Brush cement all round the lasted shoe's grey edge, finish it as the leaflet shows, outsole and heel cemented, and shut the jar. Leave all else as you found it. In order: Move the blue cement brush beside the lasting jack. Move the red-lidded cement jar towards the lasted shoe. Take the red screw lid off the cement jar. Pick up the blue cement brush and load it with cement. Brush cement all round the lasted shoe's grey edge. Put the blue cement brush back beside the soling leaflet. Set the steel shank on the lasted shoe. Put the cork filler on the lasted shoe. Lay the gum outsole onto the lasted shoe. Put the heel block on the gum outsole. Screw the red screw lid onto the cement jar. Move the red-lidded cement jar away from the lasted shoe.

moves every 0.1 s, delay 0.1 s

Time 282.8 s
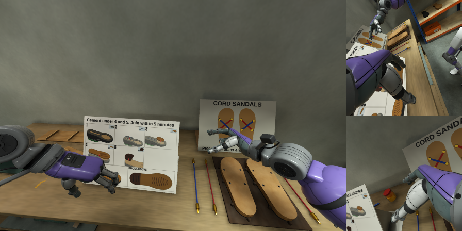C531 R537580339414544524526500596091t515492624i523596627m506601625r490540566e615574243 L443589297499600500402499481080t515501625i523406626m506406625r490460566e377547236

hold
hold
hold
hold
hold
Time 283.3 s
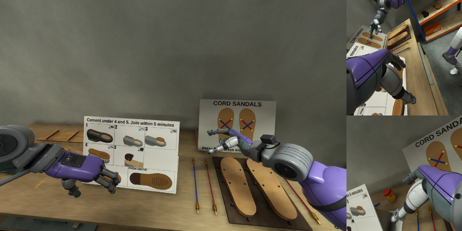C531 R537580339414544524526500596091t515492624i523596627m506601625r490540566e615574243 L443589297499600500402499481080t515501625i523406626m506406625r490460566e377547236

hold
hold
hold
hold
hold
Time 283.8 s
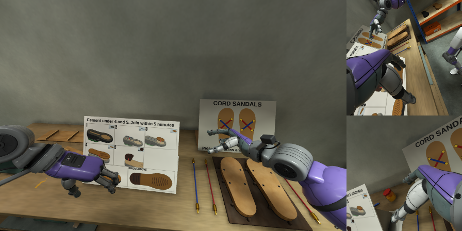C531 R537580339414544524526500596091t515492624i523596627m506601625r490540566e615574243 L443589297499600500402499481080t515501625i523406626m506406625r490460566e377547236

hold
hold
hold
hold
hold
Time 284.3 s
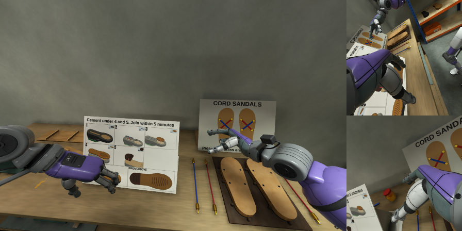C531 R537581339414544524526500596091t515492624i523596627m506601625r490540566e615574243 L443589297499600500402499481080t515501625i523406626m506406625r490460566e377547236

done
